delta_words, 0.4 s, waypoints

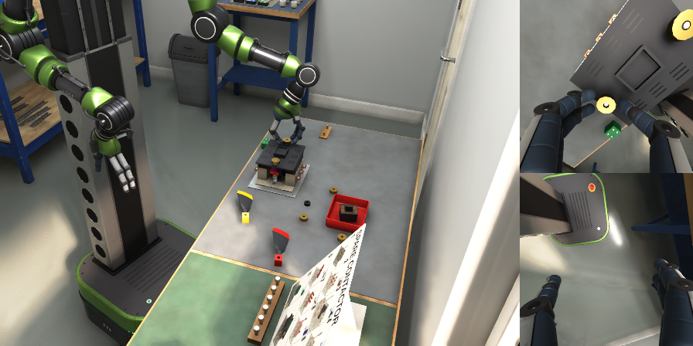R -408 844 1146, 2 100 -4, 77 -4 -64, 126, tips 0 -75 146, 12 74 147, -12 74 147. L 109 868 1407, 5 100 2, -96 6 -28, 31, tips 0 25 146, 12 -23 146, -12 -23 147. Base. Camera 1732, 1 58 81, 100 -2 0

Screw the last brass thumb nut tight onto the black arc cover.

R right 0i500500500m500500500 L down 1 near 1 ccw 64 close 6t500496499i500503499m500504499 B500500500
